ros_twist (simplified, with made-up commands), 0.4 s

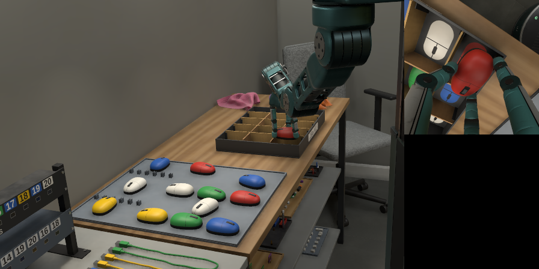R 166 -603 95, -9 -6 -99, 33 94 -9, 66, tips 0 -33 160, 40 23 164, -38 22 164. Base. Camera 291 1182 701, 9 -94 -32, -99 -7 -7

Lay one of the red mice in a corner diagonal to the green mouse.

twist: {linear: {x: -0.001, y: 0.000, z: -0.077}, angular: {x: 0.00, y: 0.00, z: -0.02}}
gripper: {position: 0.051}
thumb: {thumb_x: 0.000, thumb_y: -0.010, thumb_z: 0.002}
index: {index_x: 0.000, index_y: 0.000, index_z: 0.000}
middle: {middle_x: -0.005, middle_y: 0.003, middle_z: 0.000}
cmd_vel: {linear: {x: 0.000, y: 0.000}, angular: {z: 0.000}}
